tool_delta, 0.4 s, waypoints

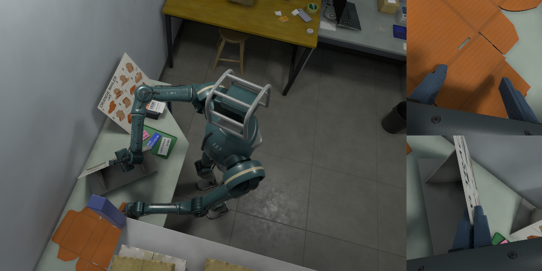R -373 1420 524, -61 77 19, -38 -49 78, 3. L -344 1629 272, -50 86 -10, -17 1 99, 76. Base. Camera 1671, 5 90 44, 100 -5 0

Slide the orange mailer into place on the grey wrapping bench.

R507519515513517474497 L498500502 B500500500
